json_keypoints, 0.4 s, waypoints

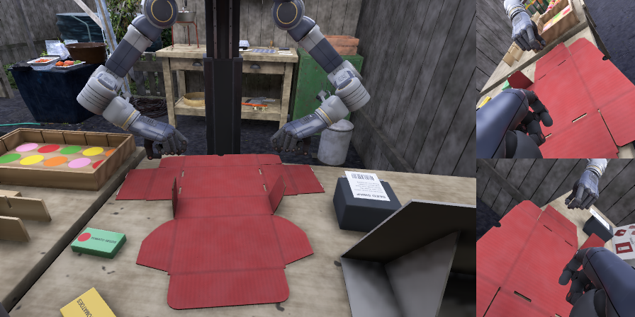R 407 -180 68, 2 20 -98, 9 98 20, 26, tips 16 18 106, 16 75 107, 6 44 74, -10 40 66, -21 39 60. L 411 155 66, 1 -21 -98, -6 98 -21, 26, tips 16 -18 107, 16 -75 108, 6 -43 75, -10 -40 66, -22 -39 60. Base. Camera 1087 -71 445, -86 11 -49, 11 99 2
{"right": {"points": [404.7, -204.1, 185.4, 404.7, -202.1, 63.2, 408.7, -157.4, 72.6], "thumb": [15.7, 18.4, 106.1], "index": [16.3, 75.1, 107.2], "middle": [6.3, 43.5, 74.2], "ring": [-10.0, 40.5, 66.3], "little": [-21.5, 39.3, 59.8]}, "left": {"points": [410.3, 180.5, 183.6, 410.0, 177.8, 61.4, 412.7, 132.9, 71.1], "thumb": [15.9, -18.3, 106.8], "index": [16.5, -75.1, 107.8], "middle": [5.9, -43.4, 74.7], "ring": [-10.0, -40.2, 66.1], "little": [-21.5, -39.3, 60.0]}, "base": [0.0, 0.0, 0.000]}

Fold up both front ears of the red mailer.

{"right": {"points": [335.9, -222.2, 176.6, 336.1, -215.0, 54.7, 338.9, -170.9, 65.9], "thumb": [15.1, 18.3, 106.3], "index": [15.9, 75.1, 107.2], "middle": [6.3, 43.5, 74.7], "ring": [-10.0, 40.5, 66.2], "little": [-21.2, 39.3, 59.8]}, "left": {"points": [342.4, 201.7, 174.9, 342.4, 194.4, 53.0, 343.9, 150.0, 64.3], "thumb": [16.0, -18.1, 106.8], "middle": [6.7, -43.8, 74.1], "ring": [-10.0, -39.9, 66.5], "little": [-21.3, -39.3, 60.1]}}
